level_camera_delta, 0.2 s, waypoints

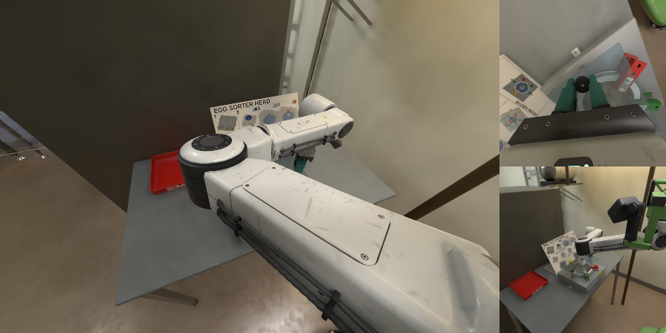R 183 465 416, 0 100 0, -11 0 -99, 27. Base. Camera 1444, 0 75 66, 100 0 0

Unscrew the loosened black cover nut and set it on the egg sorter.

R500500500500441500473 B500500500
